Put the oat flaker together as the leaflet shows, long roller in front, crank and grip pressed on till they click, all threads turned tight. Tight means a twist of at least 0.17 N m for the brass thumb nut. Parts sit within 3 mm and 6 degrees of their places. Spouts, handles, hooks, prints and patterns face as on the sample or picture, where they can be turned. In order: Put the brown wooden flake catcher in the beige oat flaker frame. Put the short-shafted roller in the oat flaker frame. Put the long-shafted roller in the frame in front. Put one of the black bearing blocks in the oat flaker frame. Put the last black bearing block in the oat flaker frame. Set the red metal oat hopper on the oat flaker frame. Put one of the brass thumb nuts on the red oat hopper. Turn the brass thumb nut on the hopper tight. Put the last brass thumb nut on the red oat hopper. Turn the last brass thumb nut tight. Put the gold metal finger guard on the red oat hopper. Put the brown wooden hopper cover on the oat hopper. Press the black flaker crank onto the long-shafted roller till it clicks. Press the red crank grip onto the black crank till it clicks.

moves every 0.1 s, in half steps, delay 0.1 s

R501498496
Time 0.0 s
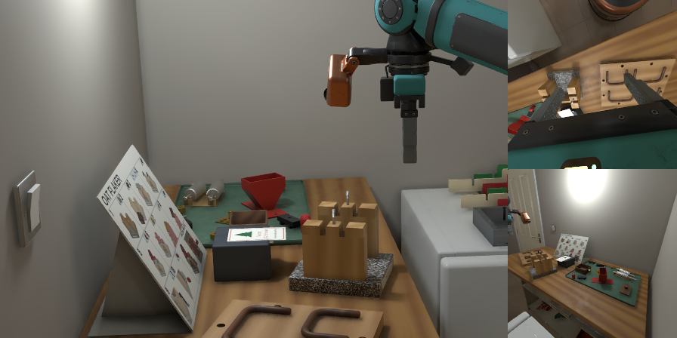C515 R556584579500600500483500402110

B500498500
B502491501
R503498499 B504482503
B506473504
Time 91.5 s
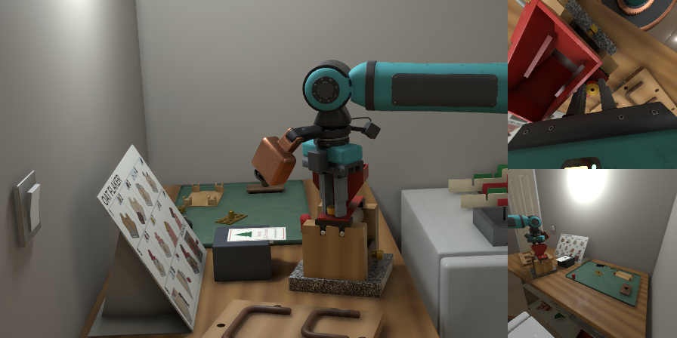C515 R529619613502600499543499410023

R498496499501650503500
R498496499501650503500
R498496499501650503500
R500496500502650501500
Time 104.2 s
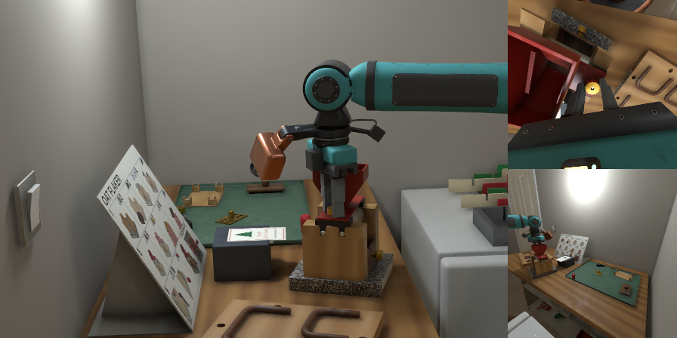C515 R529619613501600500553500416027

R502498501500350500500
R502498501500350500500
R502498501500350500500
R502498501501350498500
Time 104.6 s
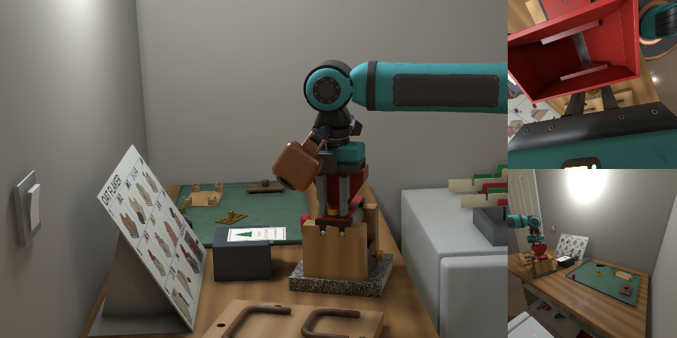C515 R529619613500600501598500483027

R502498501501350498500
R503498499501350498500
R503498499500350500500
R503498499500374500500
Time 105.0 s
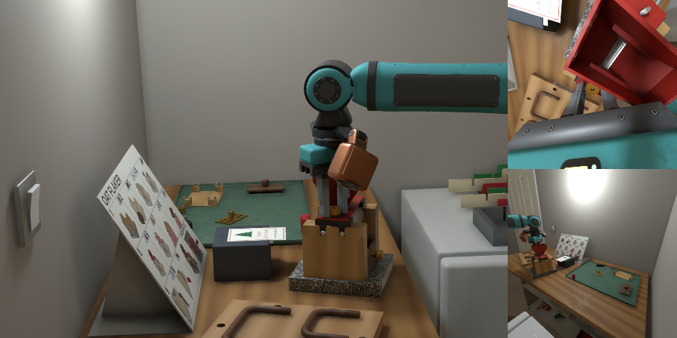C515 R529619613500600501579499561027

R502498501500418500500
hold
hold
hold
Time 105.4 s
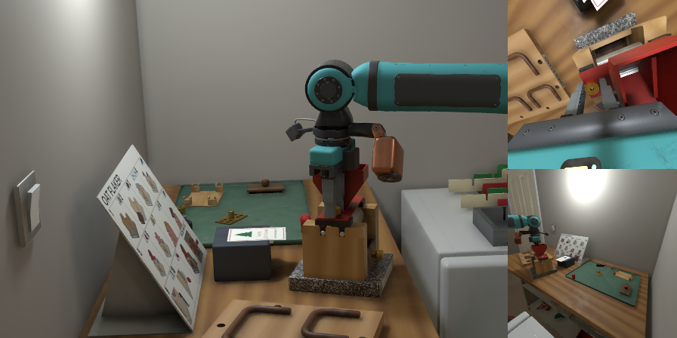C515 R529619613499600501544500590027

hold
R501496498500500500489
hold
hold
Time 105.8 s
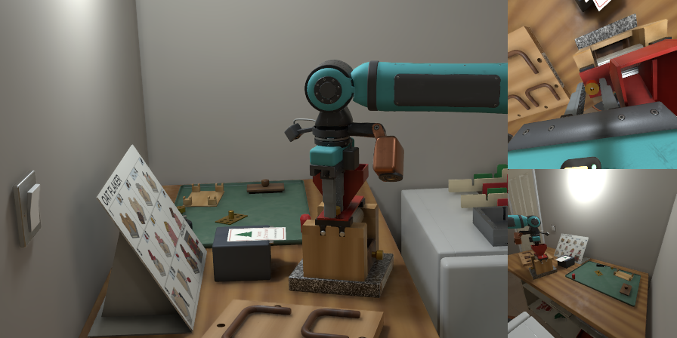C515 R528619613500600501543500590023

hold
R502498501500508500493
R502498501500548500500
R502498501500592500500
R502498501500626500500
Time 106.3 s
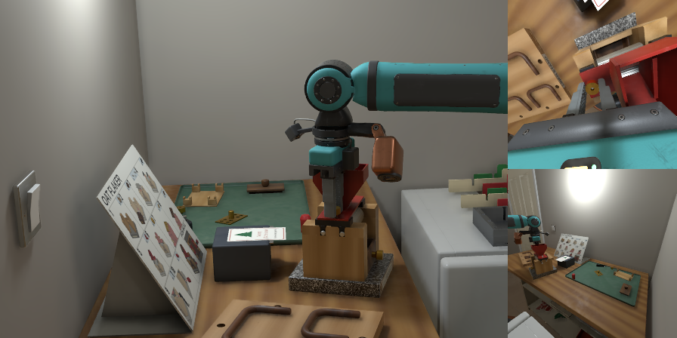C515 R529619613500600501554500584023

R503498499500642500500
R503498499500648500500
R503498499500650500500
R503496499500650500500
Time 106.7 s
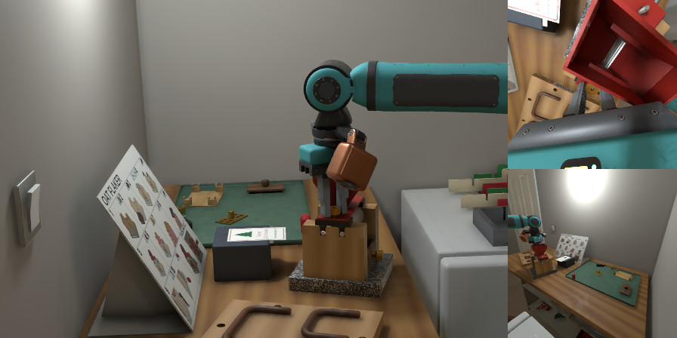C515 R529619613500600501598499522023

R503496499500650500504
R503496499500650500500
R501496498500650500500
R501496498500650500500
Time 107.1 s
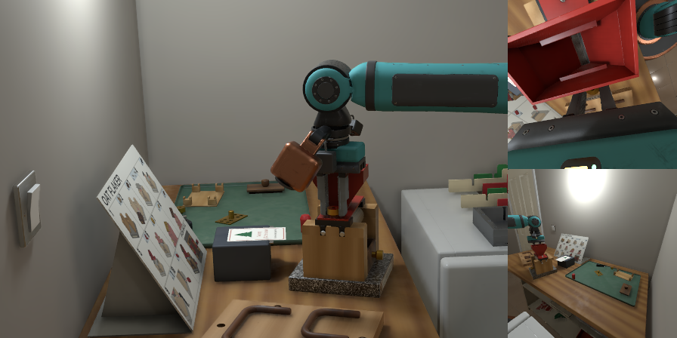C515 R529619613501600500582499443023

R501496498500650500500
R501496498502650501500
R500496500502650501500
R500496500502650501500
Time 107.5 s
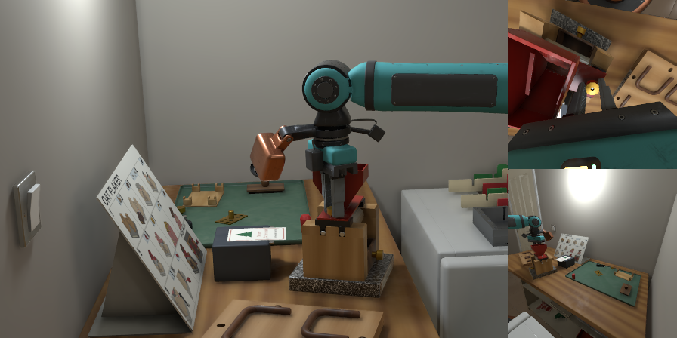C515 R529619613501600499513499401023

R500496500501650503500
R500496500502650501500
R500496500502642501500
R500496500500604500500
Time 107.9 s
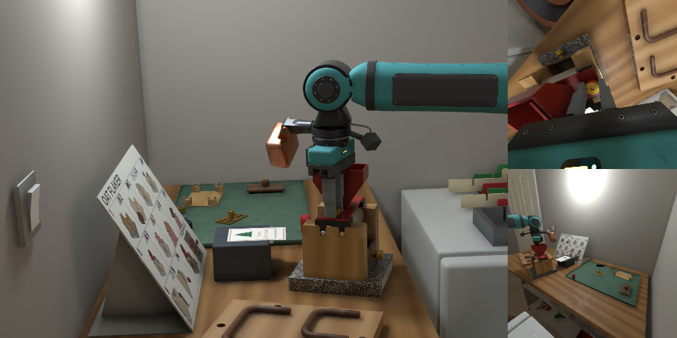C515 R529619613500600499436499424023

R501496498500558500510
R501496498500524500505
R503498499500500500500
R504498500500456500500
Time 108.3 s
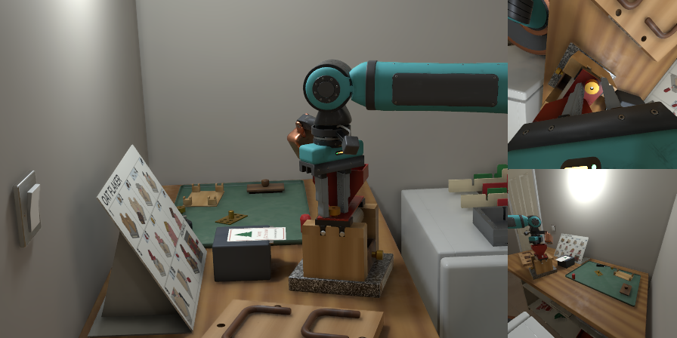C515 R528619612500600499413500451027

R504498501500408500500
R502498501500374500500
R502498501499358502500
R503498499499352502500
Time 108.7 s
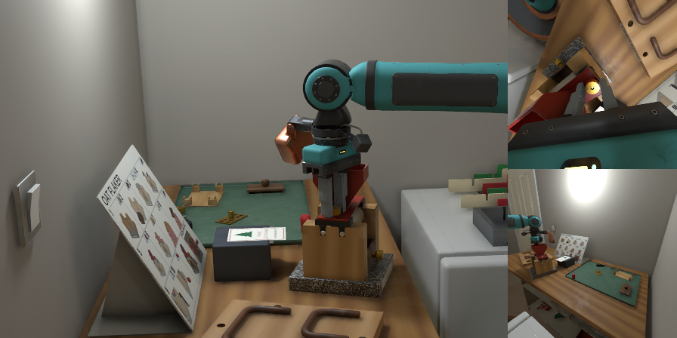C515 R528619613501600499445500416027

R503498499499350502500
R503498499500350500500
R502498501500350500500
R502498501500350500500
